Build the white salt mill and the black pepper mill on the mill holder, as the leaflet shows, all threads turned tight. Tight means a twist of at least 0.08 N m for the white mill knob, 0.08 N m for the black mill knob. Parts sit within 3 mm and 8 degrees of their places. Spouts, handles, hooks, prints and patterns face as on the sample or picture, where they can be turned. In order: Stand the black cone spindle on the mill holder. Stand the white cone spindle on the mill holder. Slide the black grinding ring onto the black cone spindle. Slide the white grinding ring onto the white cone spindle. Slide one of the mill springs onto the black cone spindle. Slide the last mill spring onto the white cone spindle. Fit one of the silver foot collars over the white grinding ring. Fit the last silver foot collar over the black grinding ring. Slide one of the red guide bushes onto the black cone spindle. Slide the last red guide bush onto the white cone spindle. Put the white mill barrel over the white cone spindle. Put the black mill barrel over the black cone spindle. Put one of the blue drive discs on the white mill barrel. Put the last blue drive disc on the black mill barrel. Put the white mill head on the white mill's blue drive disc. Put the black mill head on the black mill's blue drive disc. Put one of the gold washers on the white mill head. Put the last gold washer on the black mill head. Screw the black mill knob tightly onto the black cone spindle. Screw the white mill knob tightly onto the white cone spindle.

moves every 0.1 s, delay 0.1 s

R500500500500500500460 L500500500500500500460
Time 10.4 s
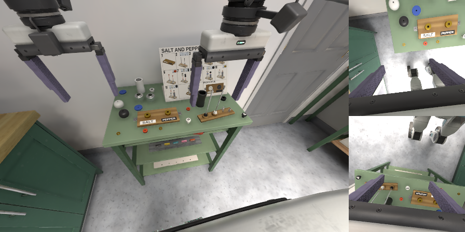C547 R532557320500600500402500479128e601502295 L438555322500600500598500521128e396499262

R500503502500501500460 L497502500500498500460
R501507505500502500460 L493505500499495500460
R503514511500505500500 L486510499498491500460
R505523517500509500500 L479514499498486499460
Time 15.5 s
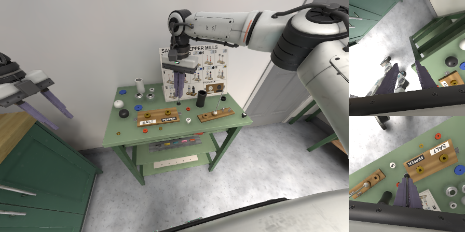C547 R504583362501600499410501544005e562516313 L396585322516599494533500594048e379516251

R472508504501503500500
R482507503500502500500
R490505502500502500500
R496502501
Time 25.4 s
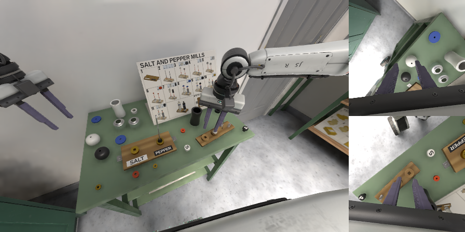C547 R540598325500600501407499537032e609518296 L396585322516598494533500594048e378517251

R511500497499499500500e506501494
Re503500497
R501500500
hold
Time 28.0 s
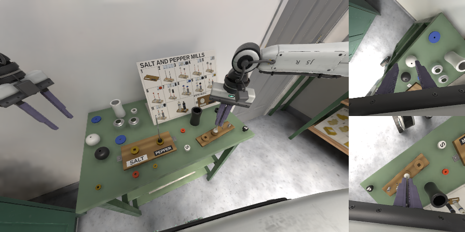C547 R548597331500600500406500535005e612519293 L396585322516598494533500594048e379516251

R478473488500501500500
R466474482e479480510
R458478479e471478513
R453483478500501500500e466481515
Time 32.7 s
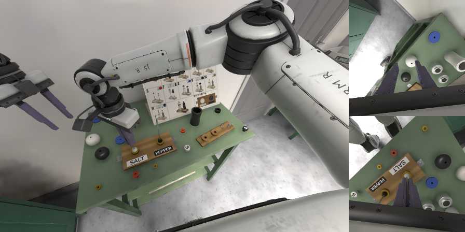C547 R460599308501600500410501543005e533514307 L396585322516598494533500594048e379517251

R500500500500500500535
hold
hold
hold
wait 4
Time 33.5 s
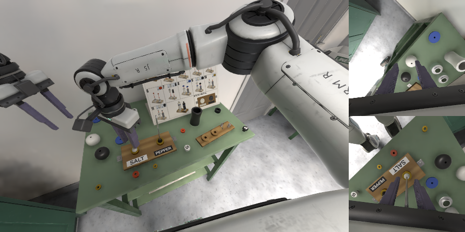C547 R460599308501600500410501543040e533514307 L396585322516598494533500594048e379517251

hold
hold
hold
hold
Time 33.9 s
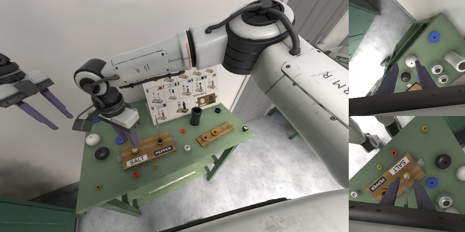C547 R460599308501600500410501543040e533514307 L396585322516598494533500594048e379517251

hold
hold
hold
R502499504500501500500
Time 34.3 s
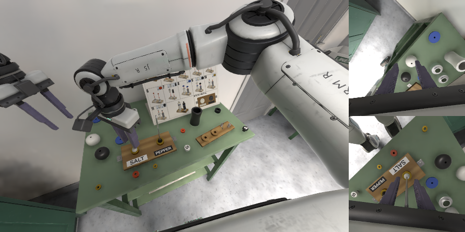C547 R460599308501600500410501543040e533514307 L396585322516598494533500594048e379517251

R506498510499502500500
R512495519498503501500
R517491527498505501500
R523487534498507501500
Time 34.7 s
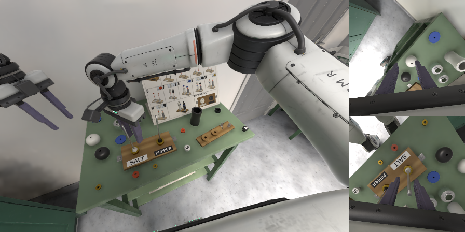C547 R464597314500600498412501547040e536514308 L396585322516598494533500594048e379517251

R528486536497507502500
R532487536497507502500
R535488535497508502500
R537489533497508502500
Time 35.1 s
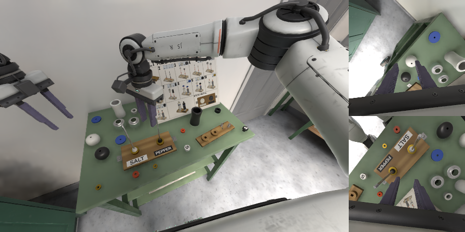C547 R477591330497600494417500556040e548514311 L396585322516598494533500594048e378517251

R539491531497508502500
R541493529497508502500e531499500
R542494527498508502508
R543496525498507502500
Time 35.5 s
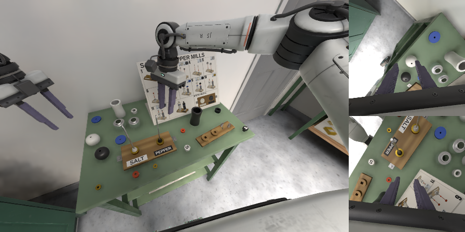C547 R494587344492599490425500566040e563515312 L396585322516598494533500594048e379516251

R545500523497507502500
R545503522497508502500
R546505521497508503500
R546507519498508503500
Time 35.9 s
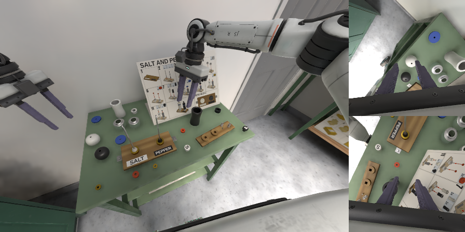C547 R514587354486598487433500574048e577517311 L396585322516598494533500594048e379517251

R546510518498508503500
R545513517498508503500e522509495
R544516516498508503500e519509495
R543520514498508503500
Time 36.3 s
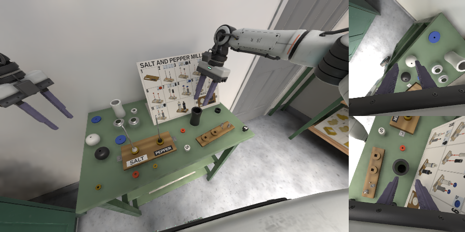C547 R532591361480597486442500581048e589522309 L396585322516598494533500594048e378517251

R543522514498507503500
R540524513498507503500
R535524512498507503500
R529521510499506502500
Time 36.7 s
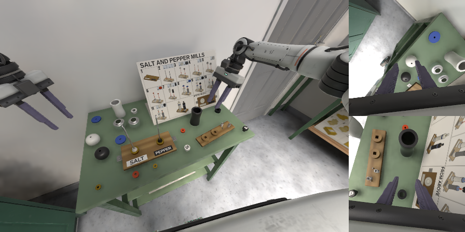C547 R553602368472595485453500588048e595529307 L396585322516598494533500594048e378516251

R522517507500505501500
R514512505500503501500
R509507503
R504503502500501500500
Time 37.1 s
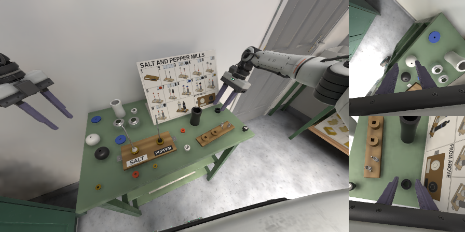C547 R562609370469594486458500591048e596534307 L396585322516598494533500594048e378516251

hold
R500500500500500500500
hold
R499500500
hold
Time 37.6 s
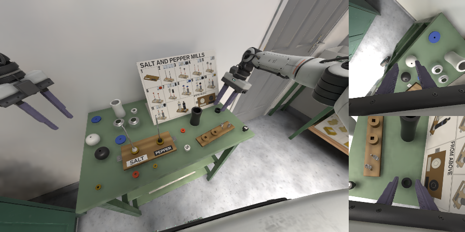C547 R562610371469594486459500591048e596535307 L396585322516598494533500594048e379516251

hold
R500503500
R499506500
R499510500
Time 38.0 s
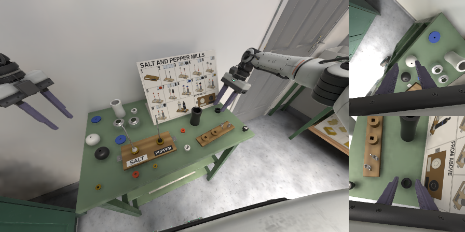C547 R562610371469594486459500591048e596535307 L396585322516598494533500594048e379516251

R499512500
R499511500
R499507501
hold
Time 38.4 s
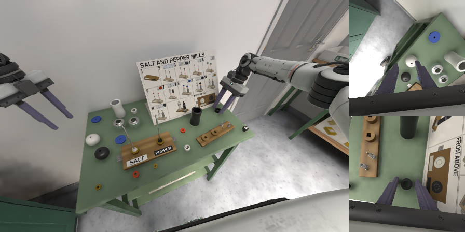C547 R562615371469594486459500591048e595537307 L396585322516598494533500594048e379516251

hold
R500500500500500500476
hold
hold
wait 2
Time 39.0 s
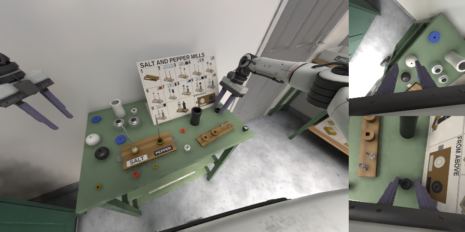C547 R562615371469594486459500591034e595538308 L396585322516598494533500594048e379516251

hold
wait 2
R500495499
R498488498
R492479494
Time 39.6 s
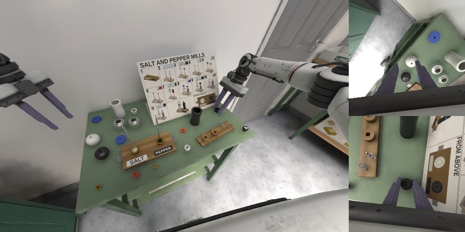C547 R562615371469594486459500591033e595537307 L396585322516598494533500594048e379516251

R484472489
R476468484e511478492
R470467479
R466469476
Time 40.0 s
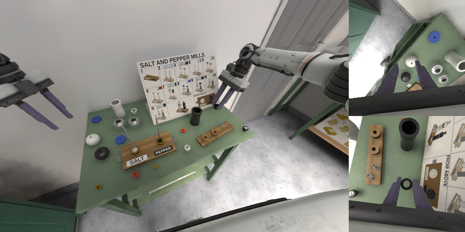C547 R555603366469594486459500591033e600530305 L396585322516598494533500594048e378517251

R465471476
R465472476
R464473475
R463474474
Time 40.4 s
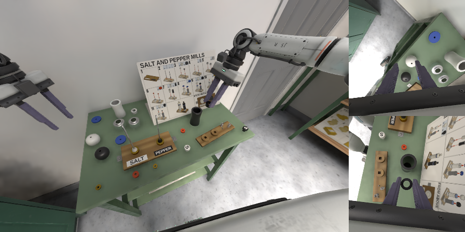C547 R540590356469594486459500591033e602523302 L396585322516598494533500594048e379517251

R462475474e491482501
R462476474e489483502
R461478474e488487503
R461480473e485487504
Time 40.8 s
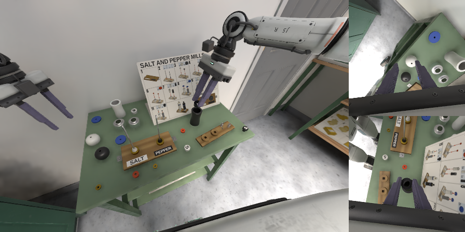C547 R525580346469594486459500591031e599516302 L396585322516598494533500594048e379517251

R460481473e482485504
R459482473
R460484473
R461487473
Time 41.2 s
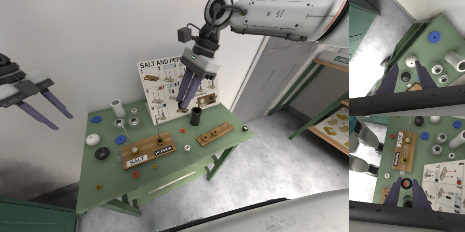C547 R505571332469594486459500591031e591510304 L396585322516598494533500594048e379517251

R463490475
R469494479
R475497484e482491501
R483498489
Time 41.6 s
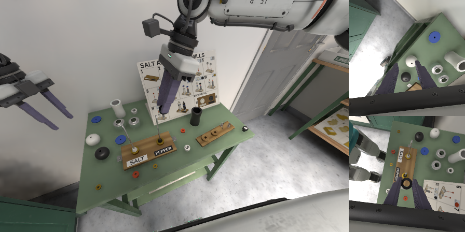C547 R489566321469594486459500591031e581506306 L396585322516598494533500594048e379517251

R490499494
R496500497
hold
hold
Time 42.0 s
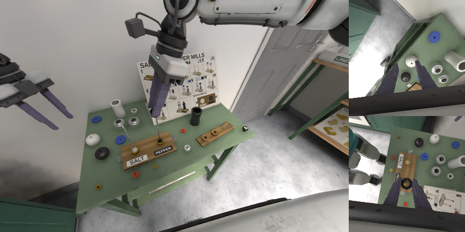C547 R484566318469594486459500591031e577504306 L396585322516598494533500594048e379517251

R501503500497500501500
R501509501495500502500
R500519501497500502500
R500528500499500501500
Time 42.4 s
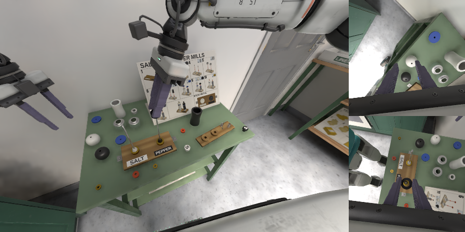C547 R484568318467593482459503591031e578506307 L396585322516598494533500594048e379517251

R500534500
R500538501
R500539500
R500539500e498515505
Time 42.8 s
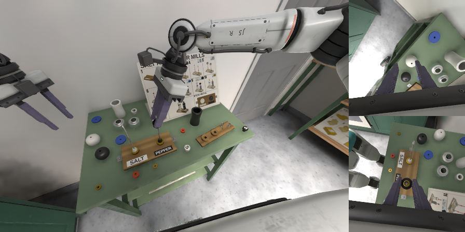C547 R484580318467592481459504591031e578513310 L396585322516598494533500594048e379517251

R500538500e498513504
R500537500e497514504
R500531500
R500524500
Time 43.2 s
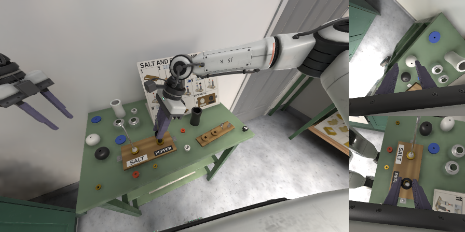C547 R484599318467592481459504591031e577520312 L396585322516598494533500594048e379517251

R500516500
R500510500
R500505500
hold
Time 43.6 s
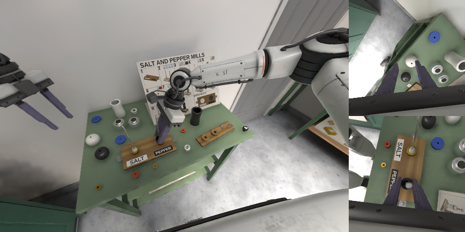C547 R484607318467592481459503591031e576523313 L396585322516598494533500594048e379516251

R501501500
hold
R501501500500500500525
hold
hold
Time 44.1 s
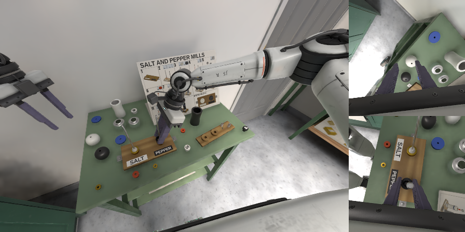C547 R484607318466592482459503591031e577524313 L396585322516598494533500594048e379516251

hold
hold
hold
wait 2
R504497501 L504500503500498500500
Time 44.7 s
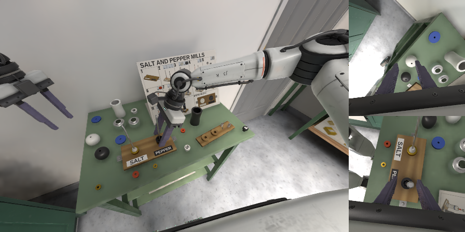C547 R484608318466592481459503591056e577524313 L396585322516598494533500594048e379516251

R509493502 L511500506500496499500
R518488502 L521501512500493499500
R525484500 L529501518499489498500
R526483497 L537502523499486497500
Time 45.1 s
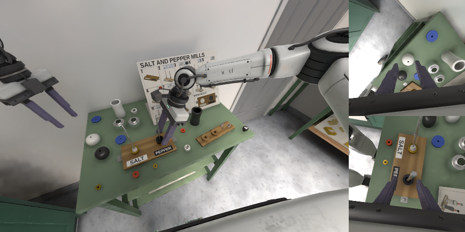C547 R489605319466592482459503591056e581522312 L401585325518598495527500596048e380516253

R522485495 L542503526500483497500
R515489495 L544504527500483497500e519497521
R509494496 L544504528500483496500e521496521
R504498498 L542506528501483497500e520501521
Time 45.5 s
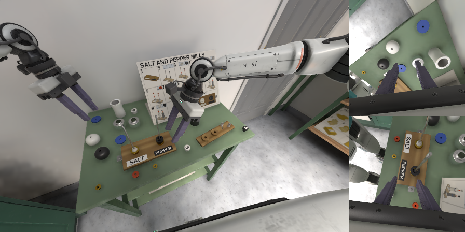C547 R498598317466592482459503591056e591520308 L419586336523597499503501600048e388516263

L540509527501483497500e519504519
L537511527501482496500
L533513528502482496500
L527517529502483497500
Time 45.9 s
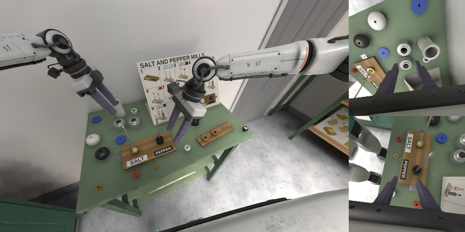C547 R499598316466592482459503591056e592520307 L436590348527596506476501597048e397517272

L521521530502483497500
L513525530502483498500
L506527529502484498500
L500526525502487498500
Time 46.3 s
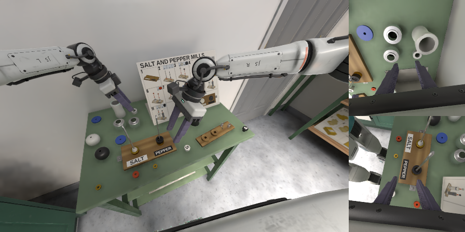C547 R499598316466592481459503591056e592520307 L446598359528595514454501589048e406523280

L496522519501490499500
L495515513501493500500
L497509508501496500500
L498503503501498500500
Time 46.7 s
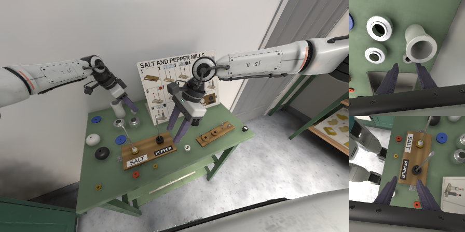C547 R499598316466592481459503591056e592520307 L446609370527594521438501579048e412531284

hold
L499500500
hold
hold
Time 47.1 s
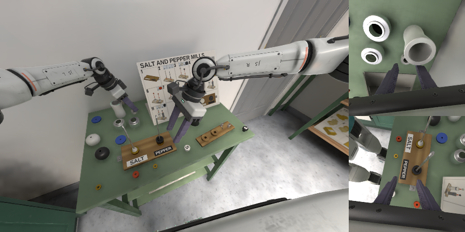C547 R499598316466592481459503591056e592520307 L445610371527594522437500577048e412531284

L501503500
L500506500
L500510500
L500512501
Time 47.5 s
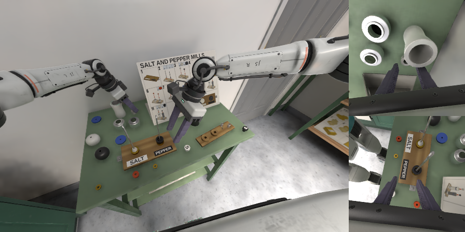C547 R499598316466592481459503591056e592520307 L445611371527594522437500577048e412532284

L500510501
L499506500
L499503500
hold
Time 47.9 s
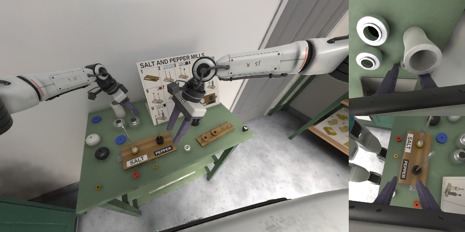C547 R499598316466592481459503591056e592520307 L445616371527594522437500577048e413535284

hold
L500499500499500500476
hold
L501500500500500500500
